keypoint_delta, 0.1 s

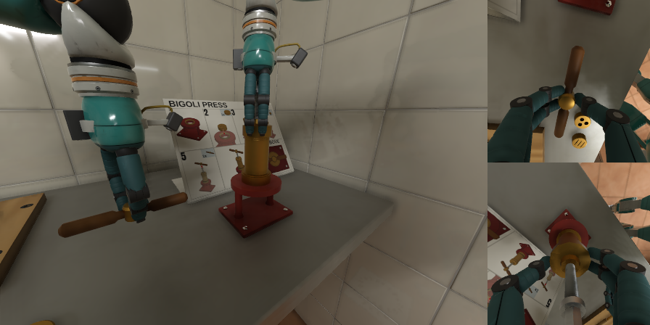R 26 26 335, -1 100 -1, -10 -1 -99, 50, tips 0 -33 145, 12 35 146, -12 34 146. L -156 130 206, 0 100 1, 69 0 -72, 14, tips 0 16 145, 12 -14 146, -12 -18 146. Base. Head 0 17. Camera 229, 0 30 96, 100 0 0

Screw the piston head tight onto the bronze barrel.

R503501501520500478476500522t500533488i500474494m500474493 L500500500491499510510499490t500490496i500505498m500511496 B500500500 E500500
